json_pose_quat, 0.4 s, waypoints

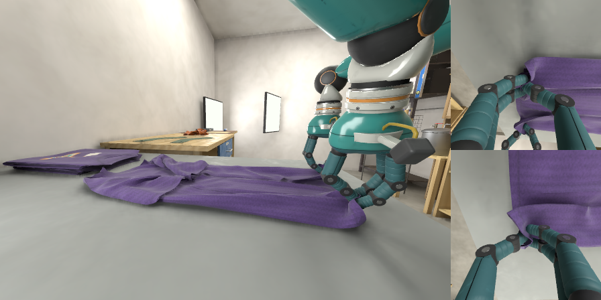R 413 -482 43, -2 -1 -100, 68 74 -2, 0, tips 0 -5 141, 12 8 144, -12 7 143. L 285 -349 45, 11 -23 -97, 72 69 -8, 0, tips 0 2 140, 12 -5 143, -12 -6 144. Base. Head -28 10. Camera 178 -44 168, 87 -46 -17, -47 -88 0
{"right": {"position": [0.413, -0.482, 0.043], "rotation": [0.006, -0.363, -0.932, 0.006], "gripper": 0.000, "thumb": [0.000, -0.005, 0.141], "index": [0.012, 0.008, 0.144], "middle": [-0.012, 0.007, 0.143]}, "left": {"position": [0.285, -0.349, 0.045], "rotation": [0.098, 0.384, 0.914, -0.086], "gripper": 0.000, "thumb": [0.000, 0.002, 0.140], "index": [0.012, -0.005, 0.143], "middle": [-0.012, -0.006, 0.144]}, "base": [0.000, 0.000, 0.000], "head": [-0.489, 0.176]}

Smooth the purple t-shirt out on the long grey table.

{"right": {"position": [0.411, -0.485, 0.045], "rotation": [0.007, -0.363, -0.932, 0.006], "thumb": [0.000, 0.016, 0.127], "index": [0.012, -0.011, 0.134], "middle": [-0.012, -0.010, 0.135]}, "left": {"position": [0.283, -0.352, 0.046], "rotation": [0.094, 0.383, 0.914, -0.092], "thumb": [0.000, -0.017, 0.127], "index": [0.012, 0.014, 0.133], "middle": [-0.012, 0.012, 0.134]}, "head": [-0.487, 0.176]}
